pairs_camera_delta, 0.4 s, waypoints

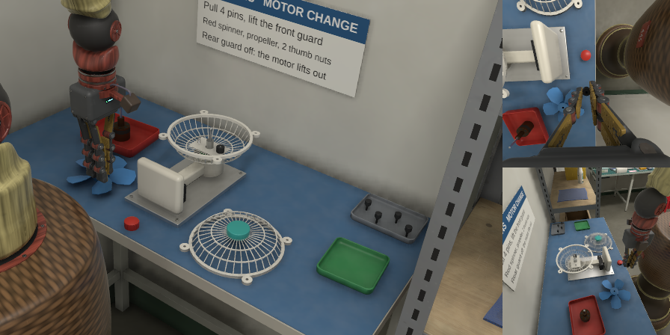R -282 -1 1176, -9 84 54, -55 42 -73, 15. Base. Camera 1565, 9 -84 -54

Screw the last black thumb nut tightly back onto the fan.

position x=+39 y=-51 z=+13 rotation rx=-0.3 ry=+0.7 rz=+1.0 grip=-15 | base forward=+0 left=+0 turn_left=+0.0
